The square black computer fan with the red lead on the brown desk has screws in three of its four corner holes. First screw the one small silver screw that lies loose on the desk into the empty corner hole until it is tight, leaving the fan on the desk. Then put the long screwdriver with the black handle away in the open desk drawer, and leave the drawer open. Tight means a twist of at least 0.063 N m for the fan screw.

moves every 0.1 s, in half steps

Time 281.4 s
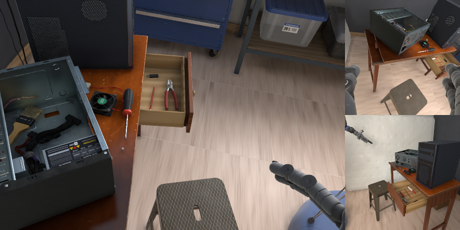C548 R550619303432554549544476587152t500408677i515590678m485590678e618494335

R503498501t500501500i500499500m500499500
R498500510497502499500t500509500i500491500m500491500e501498502
R490506528493506499500t500512500i500488500m500488500e504490512
R479512551487508500500t500511499i500489499m500489499
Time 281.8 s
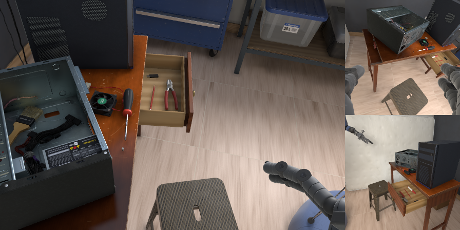C548 R549620307433556549546479586138t500419677i515579679m485579679e619492336

R470518572482512500500t500508499i500490499m500490499
R461524585478516500500t500507500i500489500m500489500e415506598
R459526591477516498500t500506500i500488500m500488500e404514615
R460526593477516498500t500506500i500488500m500488500e408518624
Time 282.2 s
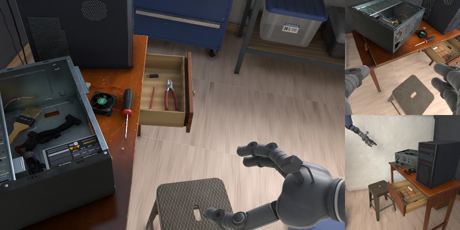C548 R540626326439564546556493583116t500428677i515566678m485566678e603492356

R462526592476516501500t500507500i500488500m500488500e414524630
R462526592478516500500t500508500i500488500m500488500e418534634
R461524590478516500500t500509500i500488500m500488500e426538640
R461524590478516500500t500509500i500488500m500488500e434544642
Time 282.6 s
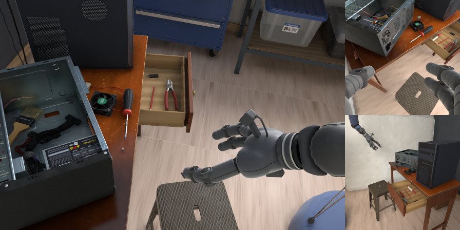C548 R531633346444572541565508575091t500437677i515551678m485551678e587498386

R463524586478516500500t500509500i500488500m500488500e444548641
R464524584479514499500t500509500i500488500m500488500e452554642
R464522584479514499500t500509500i500488500m500488500e460560645
R463522585480516501500t500511500i500488500m500488500e468564647
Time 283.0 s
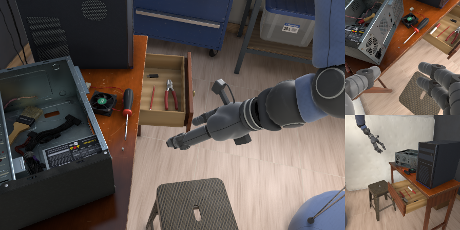C548 R523639364449579535574518565066t500448677i515537678m485537678e577508418

R463524585479516502500t500512500i500494500m500494500e479570646
R463524585478514500500t500512500i500495500m500495500e488576648
R465522585479514499500t500512500i500496500m500496500e496580646
R465522585480514501500t500512500e504586642
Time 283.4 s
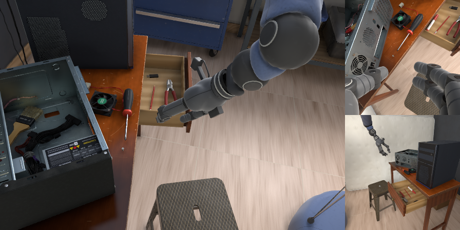C548 R514645383453584527580528552044t500463677i515530678m485530678e575524450

R464524584479514502500t500506499i500494499m500494499e513592639
R464524584479514502500t500501500i500499500m500499500e523594632
R463524586478516500500t500506498i500496499m500496499e531596626
R463522586479516499500t500516495i500490497m500490497e535604619
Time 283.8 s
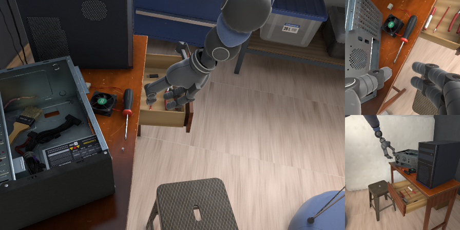C548 R506652402456588518586535538033t500471676i515526677m485526677e580543479

R463524586480514501500t500502500i500502500m500502500e540610612
R461526590479516502500t500496502e550612609
R458530589476516501500e550622598
R458540580476516501500i500503501m500503501e547628582
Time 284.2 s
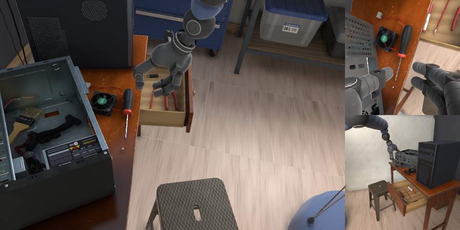C548 R497659421458590507589540521035t500471676i515528677m485528677e590567502

R458552567479516502500e536612556
R458564542481514503500
R464566517485512501500
R474552502489508501500
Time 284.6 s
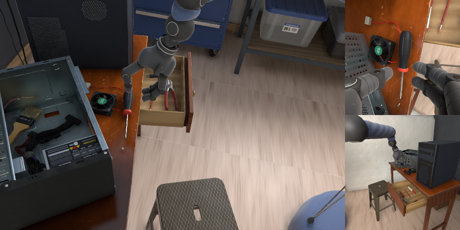C548 R488673429459591500591541506036t500470677i515529678m485529678e594583509

R485532497495504503500
R495512498496502502500e502516504
hold
R504496498
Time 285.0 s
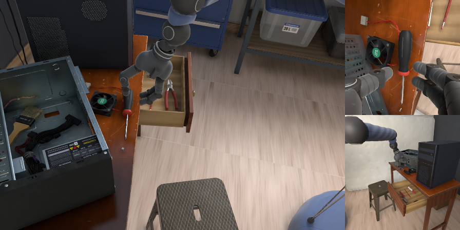C548 R486676429458591498591542504036t500470677i515529678m485529678e595585510

hold
hold
hold
R504494498
R505494497
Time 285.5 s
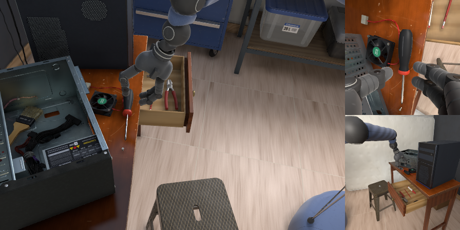C548 R486676428458591498591542504036t500470677i515529678m485529678e594585510

R505494497
hold
R502496499
hold
R500498500
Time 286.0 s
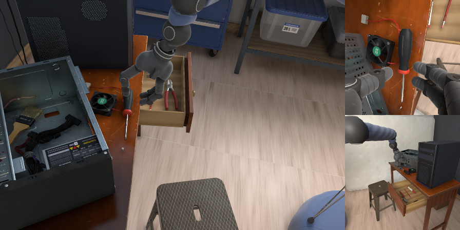C548 R487676428458591498591542504036t500470677i515529678m485529678e594585509

R497502499501500493500
R493506499502500486500
R489512497501500479500e462480461
R485516497501500475500e455482451
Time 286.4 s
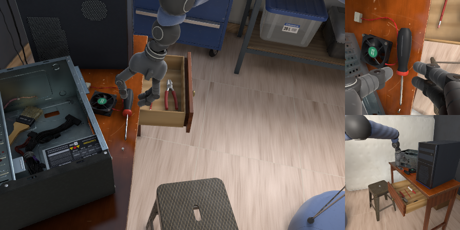C548 R485679428469595498595531504036t500470677i515529678m485529678e590581505

R483520498501500470500e445474436
R482520496501498472500e440474427
R484524495502500474500
R489528497502500481500
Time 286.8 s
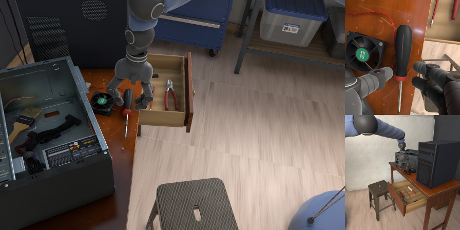C548 R481685427489599499599511505036t500470677i515529678m485529678e578576491

R495526498500500491500
R500520500
hold
R502498499
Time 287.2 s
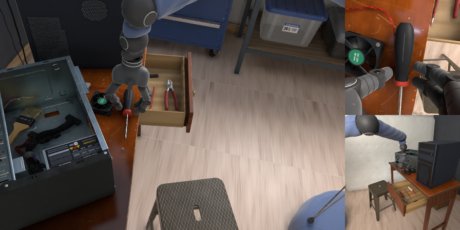C548 R480689427491600499600509505036t500470677i515529678m485529678e575576487

hold
hold
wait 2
R502494504
hold
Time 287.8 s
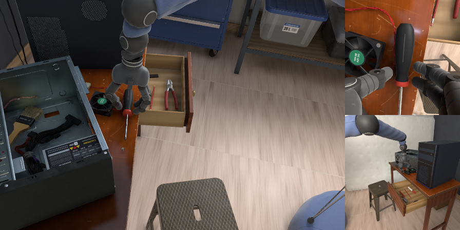C548 R480689427491600499600509505036t500470677i515529678m485529678e575576487

hold
hold
R504498500
R504502500
R502504499
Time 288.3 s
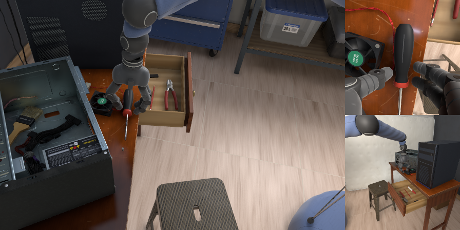C548 R481690428491600499600509505036t500470677i515529678m485529678e575577487

R502504499
R502506499
R503506501
R503506501
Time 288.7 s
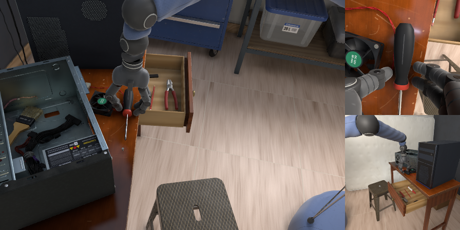C548 R480691428491600499600509505036t500470677i515529678m485529678e575577487

R502496499
hold
hold
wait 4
Rt500504500i500496500m500496500
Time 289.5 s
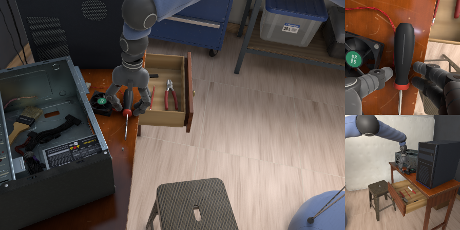C548 R480691428491600499600509505036t500470677i515529678m485529678e575577487

Rt500505500i500495500m500495500
Rt500505500m500495500
R504496500t500505500i500495500m500495500
Rt500505500i500495500m500495500
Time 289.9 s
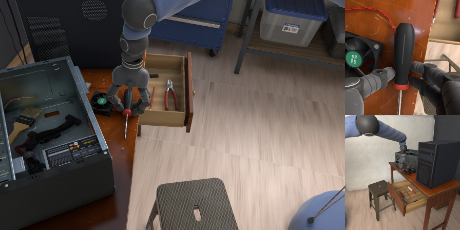C548 R480691428491600499600509505027t500474677i515524678m485524678e575577487

Rt500505500i500495500m500495500
Rt500505498i500497499m500497499
Rt500513495i500491497m500491497
Rt500520492i500486495m500485495
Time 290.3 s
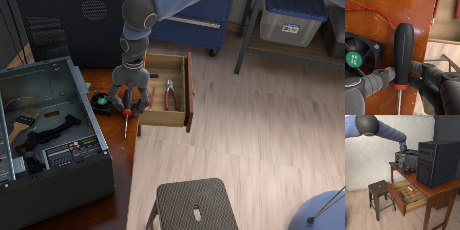C548 R480691428491600499600509505022t500477676i515521678m485521678e575577487

Rt500521491i500484494m500484494
hold
Rt500520492
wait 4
R502496499
hold
hold
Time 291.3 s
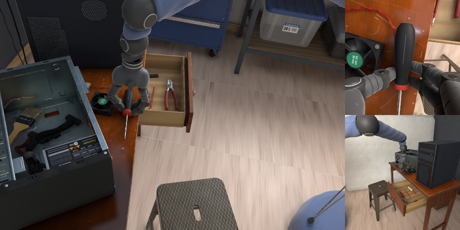C548 R480691428491600499600509505020t500478676i515521678m485521678e575577487

R505476497500504500500
R506456499500510500500
R507448505500518500500
R506452512500526500500
